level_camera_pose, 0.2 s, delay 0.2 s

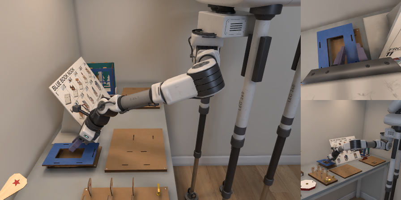R -299 556 718, -66 75 -1, -2 0 100, 33. Base. Camera 588, 0 45 89, 100 0 0
R425639429434575499498500600033 B500500500

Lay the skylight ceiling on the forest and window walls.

R430616431434575498497500600000
